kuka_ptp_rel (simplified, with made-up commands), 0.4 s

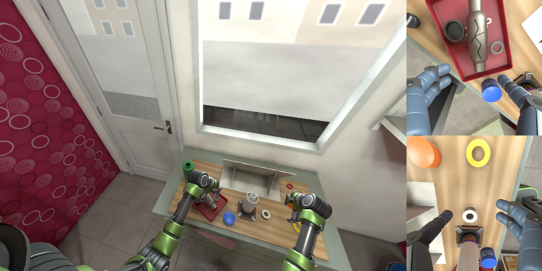R joints 33 0 104 20 -70 149, 471 -428 158, -1 0 -100, -100 4 1, 69, tips 0 -44 145, 12 42 147, -12 43 147. L joints -22 9 95 26 -73 139, 519 -3 164, 0 0 -100, 47 -88 0, 75, tips 0 47 146, 12 -45 147, -12 -45 147. Torso joints 788. Base. Camera 117 5 982, 75 6 -66, 8 -100 0

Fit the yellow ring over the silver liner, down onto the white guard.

R: PTP_REL {A1 7.42, A2 3.37, A3 -13.73, A4 1.14, A5 10.04, A6 -2.70}
R: GRIP(70.1)
L: GRIP(75.7)
